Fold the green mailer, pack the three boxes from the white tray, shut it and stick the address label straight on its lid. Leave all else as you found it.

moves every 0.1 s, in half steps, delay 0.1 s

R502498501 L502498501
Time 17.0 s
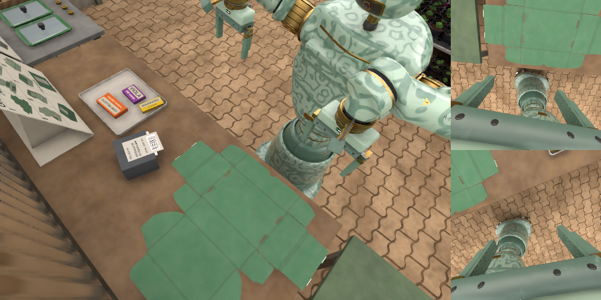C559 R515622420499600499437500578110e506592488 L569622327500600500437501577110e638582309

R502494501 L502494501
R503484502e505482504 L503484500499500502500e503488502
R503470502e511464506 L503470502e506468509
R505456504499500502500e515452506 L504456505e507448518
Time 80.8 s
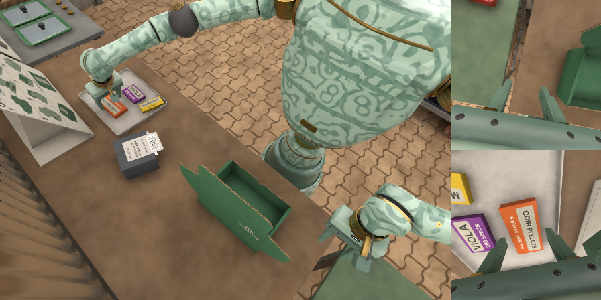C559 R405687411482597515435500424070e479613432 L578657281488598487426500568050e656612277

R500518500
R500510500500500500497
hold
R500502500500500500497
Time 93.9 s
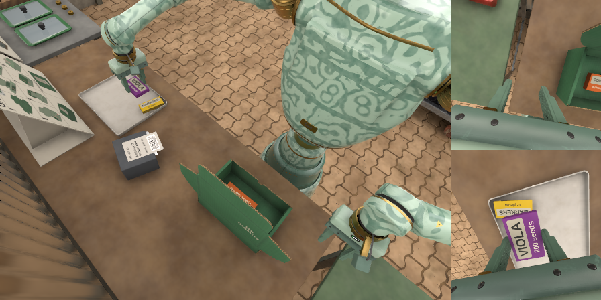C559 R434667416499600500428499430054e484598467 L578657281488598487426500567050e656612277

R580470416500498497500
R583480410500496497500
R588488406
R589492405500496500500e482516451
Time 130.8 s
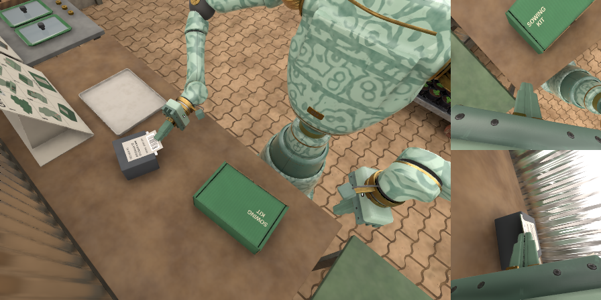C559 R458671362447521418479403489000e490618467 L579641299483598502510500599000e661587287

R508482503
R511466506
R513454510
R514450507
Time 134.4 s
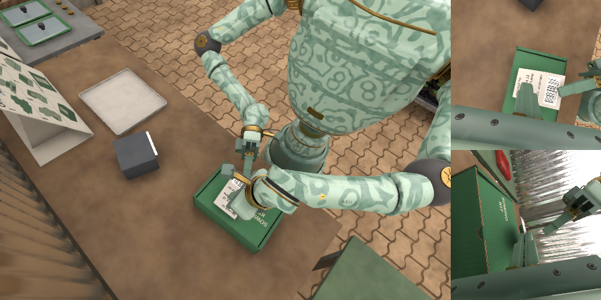C559 R528659323485512402491401489000e496633435 L516651310466591526561500580000e608602301

hold
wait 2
R504512505 L501518502
R507526508 L501538502
R505528506 L501552502
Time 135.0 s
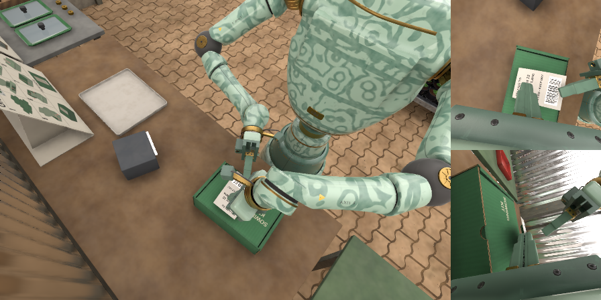C559 R528661324485512402491401489000e497635436 L516655310466591526561500580000e607604302

R503524503 L501554502
R500516500 L503554500
R500512500 L503548500
L500540500e497514508
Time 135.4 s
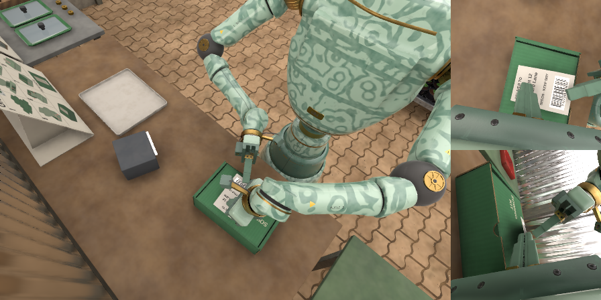C559 R528665324485512402491401489000e499636436 L516665310466591526561500580000e607609303

R501502502 L500532503
L500520500
L502512499
L502510499
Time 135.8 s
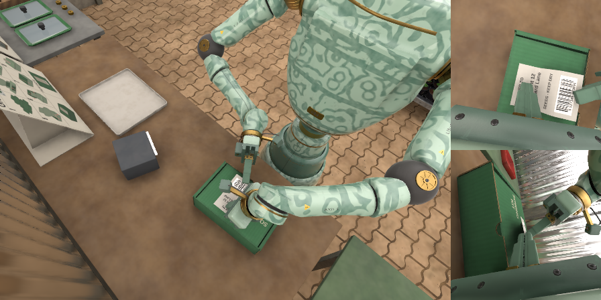C559 R529666324485512402491401489000e499637436 L516671311466590526561500580000e607612305

R503498500500498500514
L502510499
R500496503
R500494513
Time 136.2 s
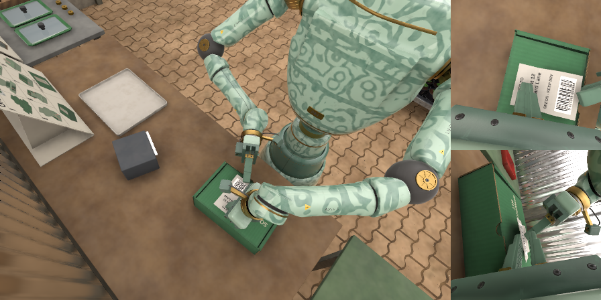C559 R529666324486512402491401489014e499636436 L516671310466590526561500580000e607612305

R504492529
R506488547
R508482562500500500506e488486547 L503508500
R511474577e486480560 L505496503
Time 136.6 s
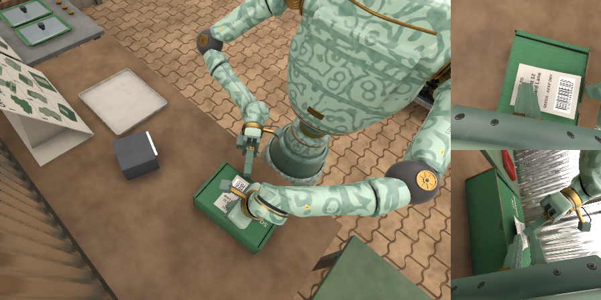C559 R530664332486512402491401489016e498636441 L516671310466590526561500580000e607612305

R511470580e488480563 L509484511
R509478553e494486542 L521478527
L532486541
R501498502 L526508530
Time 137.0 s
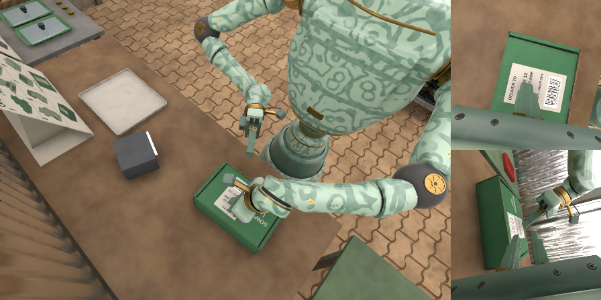C559 R532659345486512402492401489020e495631453 L520668316466591525560500580000e612611301

L513524515
L502522506
L501512504
L505496506
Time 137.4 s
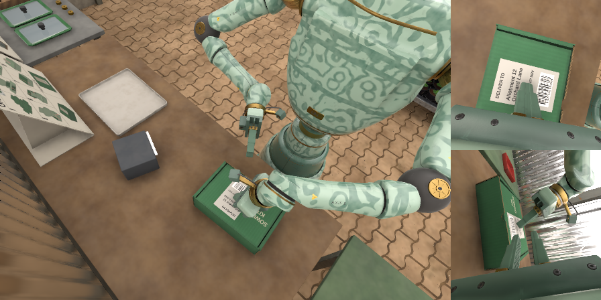C559 R532659345486512402491401489020e495631453 L522671317466591525560500580000e613613301

L510484512
L522482529
L532490544
L524506534
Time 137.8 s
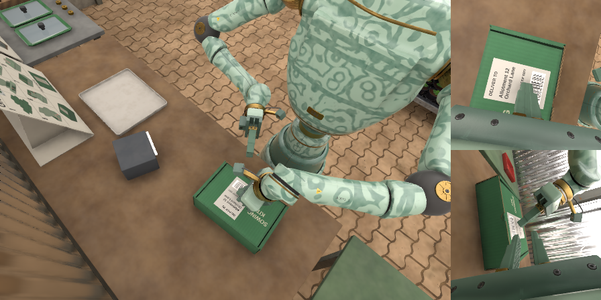C559 R532659345486512402491401489020e495631453 L525669322466591525560500580000e615612300

L512520516
L504522505
L501514502
hold
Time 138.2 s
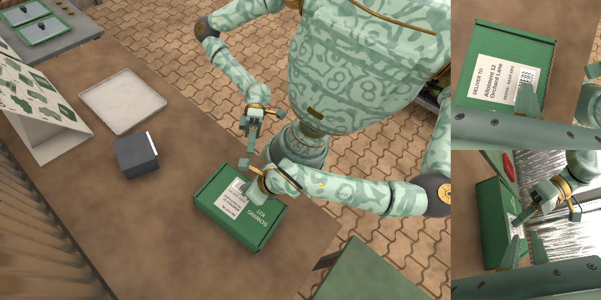C559 R532659345486512402492401489020e495631453 L527671325466591526560500580000e618613299

hold
hold
hold
R495484510500500500507 L502476499500500500514
R489468520500500500515 L504440499500500500526
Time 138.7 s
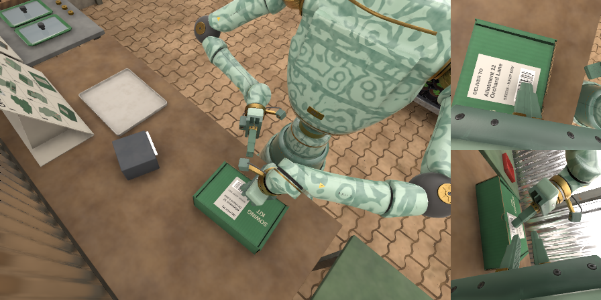C559 R532659345486512402491401489020e495631453 L528671325466591526561500580000e618614299

R484458527 L518414490
R484456530500500500508 L538410483500500500509e534442468
R484454530 L554414474
R484454527498500501507 L563418469502502499508
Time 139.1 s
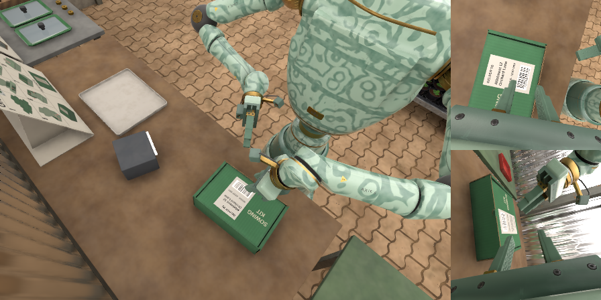C559 R528650351486513402491401488043e492626459 L533654322465590525560501580035e622605294

R484458527 L568422468
R487464525 L565422468500500500507
R492476515 L560430472
L552440474
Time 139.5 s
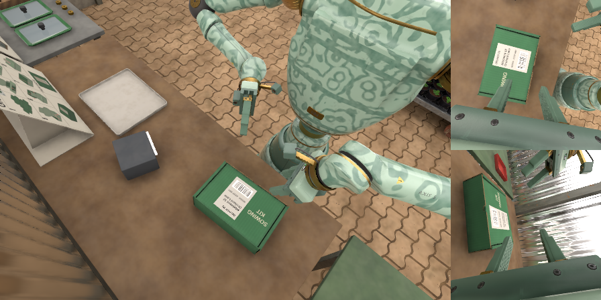C559 R525642357486512402492401489050e490618466 L547638316465590525560501580050e636595288

L531464484
hold
hold
hold
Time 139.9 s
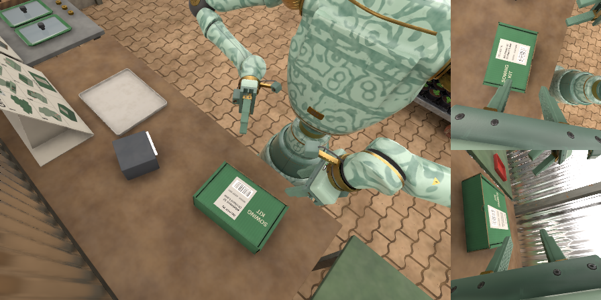C559 R525642357486512402492401489050e490617467 L552632313466590525561501580050e642591287

L503498500
hold
hold
hold
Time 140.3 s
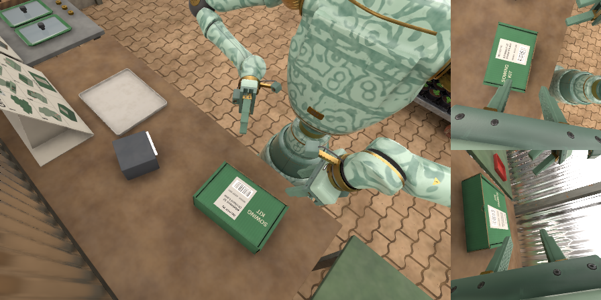C559 R525642357486512402492401489050e490617467 L552632313466591525561501580050e643590287

L500500500
hold
hold
hold
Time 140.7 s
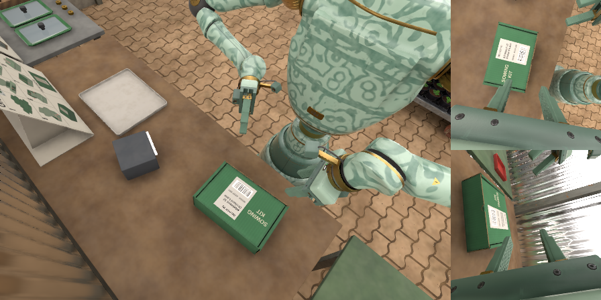C559 R525642357486512402492401489050e490617467 L552632313466591525561501580050e643590287

hold
hold
hold
hold
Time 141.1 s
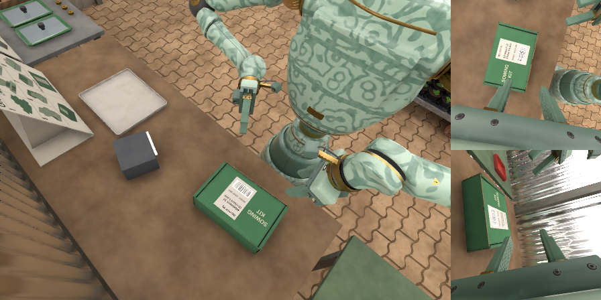C559 R525642357486512402492401489050e490617467 L552632313466591525561501580050e643590287

done
